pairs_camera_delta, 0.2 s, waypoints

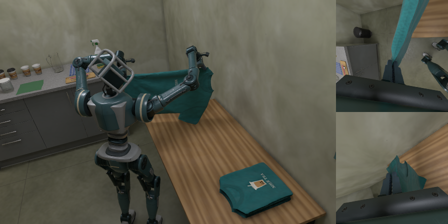R 273 -331 1927, 53 44 73, 8 83 -55, 4. L -320 -270 1937, 7 54 84, 9 83 -55, 3. Base. Camera 2095, -10 -82 -56

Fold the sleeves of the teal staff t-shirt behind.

R: position x=-22 y=-16 z=-6 rotation rx=+3.4 ry=+2.0 rz=+1.0 grip=-1 | L: position x=-24 y=-29 z=+11 rotation rx=+3.6 ry=+1.6 rz=+1.5 grip=-3 | base forward=+0 left=+0 turn_left=+0.0
